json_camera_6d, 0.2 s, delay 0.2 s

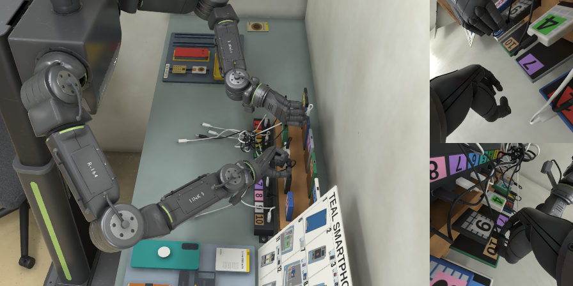R 199 65 1314, 96 23 18, 6 -76 65, 0, tips 13 33 90, 15 47 92, 6 37 53, -8 36 47, -18 35 43. L 243 -77 1339, 98 1 19, -13 -70 70, 6, tips 14 -26 90, 15 -53 92, 5 -37 62, -9 -34 55, -18 -32 50. Base. Camera 1109, 0 -71 -71
{"right": {"position": [0.199, 0.065, 1.314], "rotation": [-0.282, 0.615, 0.736, 0.056, -0.756, 0.652], "gripper": 0.000, "thumb": [0.013, 0.033, 0.090], "index": [0.015, 0.047, 0.092], "middle": [0.006, 0.037, 0.053], "ring": [-0.008, 0.036, 0.047], "little": [-0.018, 0.035, 0.043]}, "left": {"position": [0.243, -0.077, 1.339], "rotation": [-0.141, 0.715, 0.685, -0.129, -0.700, 0.703], "gripper": 0.006, "thumb": [0.014, -0.026, 0.090], "index": [0.015, -0.053, 0.092], "middle": [0.005, -0.037, 0.062], "ring": [-0.009, -0.034, 0.055], "little": [-0.018, -0.032, 0.050]}, "base": [0.000, 0.000, 0.000]}

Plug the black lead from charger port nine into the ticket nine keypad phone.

{"right": {"position": [0.199, 0.065, 1.315], "rotation": [-0.282, 0.615, 0.736, 0.056, -0.755, 0.653], "gripper": 0.008, "thumb": [0.015, 0.024, 0.091], "index": [0.014, 0.055, 0.092], "middle": [0.005, 0.037, 0.061], "ring": [-0.008, 0.034, 0.053], "little": [-0.017, 0.034, 0.047]}, "left": {"position": [0.243, -0.077, 1.339], "rotation": [-0.141, 0.715, 0.685, -0.129, -0.700, 0.703], "gripper": 0.006, "thumb": [0.014, -0.026, 0.090], "index": [0.015, -0.053, 0.091], "middle": [0.005, -0.037, 0.062], "ring": [-0.009, -0.034, 0.055], "little": [-0.018, -0.033, 0.049]}, "base": [0.000, 0.000, 0.000]}
